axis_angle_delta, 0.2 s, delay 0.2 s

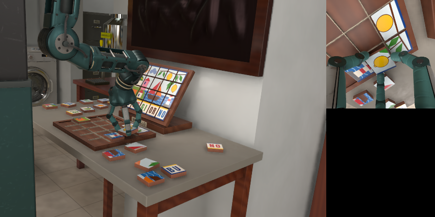R 279 69 842, 19 -3 -98, 63 -77 14, 55, tips 0 -36 152, 29 16 151, -33 19 152. Base. Camera -206 -912 1195, 52 82 -24, 85 -52 6

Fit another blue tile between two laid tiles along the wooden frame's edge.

position: -0.3 0.2 -0.7; rotation: 1.00 0.07 -0.02 0.3; gripper: 4.0; thumb: 0.0 0.5 -0.2; index: -0.3 -0.3 -0.1; middle: 0.5 -0.5 -0.1
base: 0.0 0.0 0.0
